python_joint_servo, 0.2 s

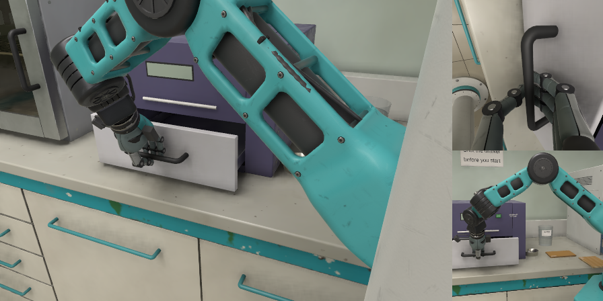R joints -32 44 86 38 36 51, 582 168 76, 36 -36 -86, 62 -60 51, 0, tips 0 -6 122, 19 8 124, 0 8 124, -19 8 124. Camera -105 272 431, 83 -34 -45, -38 -92 -1
arm.servo_j([-0.564, 0.772, 1.501, 0.655, 0.627, 0.883])
arm.gripper.move(0.000)
arm.move_thumb(0.000, -0.006, 0.122)
arm.move_index(0.019, 0.008, 0.124)
arm.move_middle(0.000, 0.008, 0.124)
arm.move_ring(-0.019, 0.008, 0.124)

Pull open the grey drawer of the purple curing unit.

arm.servo_j([-0.655, 0.746, 1.559, 0.674, 0.642, 0.966])
arm.move_thumb(0.000, 0.004, 0.115)
arm.move_index(0.019, -0.001, 0.121)
arm.move_middle(0.000, -0.001, 0.121)
arm.move_ring(-0.019, -0.002, 0.121)
